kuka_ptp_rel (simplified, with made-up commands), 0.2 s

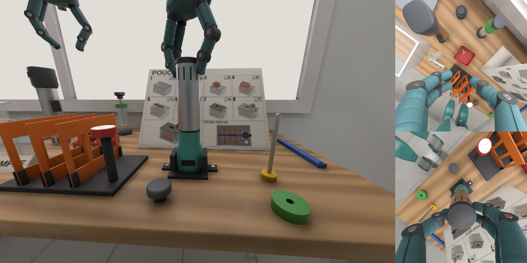R joints 130 51 -75 98 -69 96 -142, 466 -49 219, 0 0 -100, 78 63 0, 37, tips 0 -28 145, 12 27 146, -12 26 146. L joints 139 50 -98 38 -65 105 -51, 641 256 303, 0 -1 -100, 38 -93 1, 32, tips 0 25 146, 12 -24 147, -12 -24 146. Torso joints 392. Base. Camera 188 -16 166, 95 -17 -26, -17 -98 0

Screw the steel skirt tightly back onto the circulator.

R: PTP_REL {A1 1.01, A2 0.52, A3 -1.67, A4 0.36, A5 0.74, A6 -1.31, A7 21.72}
R: GRIP(22.5)
L: PTP_REL {A1 0.01, A2 -0.07, A3 0.00, A4 -0.06, A5 -0.01, A6 0.02, A7 0.01}
L: GRIP(32.6)
